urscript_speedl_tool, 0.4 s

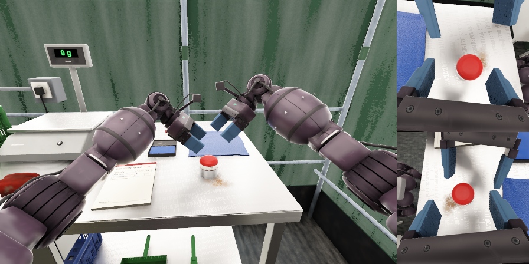R 72 213 515, -67 71 -20, -27 1 96, 80. L 3 250 520, 77 64 -8, -11 0 -99, 84. Camera 364, 0 39 92, 100 0 0

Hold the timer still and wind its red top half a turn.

speedl(in_tool([0.003, 0.006, 0.004, 0.02, -0.03, -0.01]), a=5) # right
rq_move(38) # right
speedl(in_tool([0.000, -0.002, 0.004, -0.01, -0.01, 0.01]), a=5) # left
rq_move(27) # left
